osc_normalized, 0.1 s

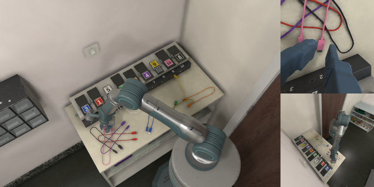R 538 334 867, 14 20 -97, 55 80 24, 21. Base. Camera -120 429 2403, 42 -24 -88, -55 -84 -3

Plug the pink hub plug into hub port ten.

[0.000, 0.000, -0.004, 0.000, 0.000, 0.000, 0.54, 0.000, 0.000, 0.000]
